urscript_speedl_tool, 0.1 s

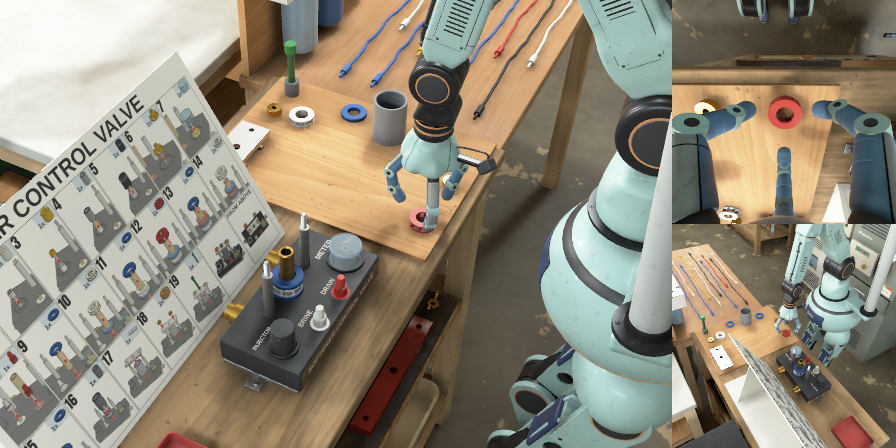R 151 1014 1063, 0 100 0, -84 0 -54, 69, tips 0 -42 144, 37 22 145, -37 21 145. Base. Camera 1067, 1 71 71, 100 -1 0

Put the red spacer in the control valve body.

speedl(in_tool([-0.004, 0.007, 0.091, 0.00, 0.00, 0.00]), a=5)
rq_move(146)
set_thumb([0.000, 0.025, -0.030])
set_index([-0.018, -0.015, -0.030])
set_middle([0.020, -0.015, -0.030])
set_base([0.000, 0.000, 0.00])
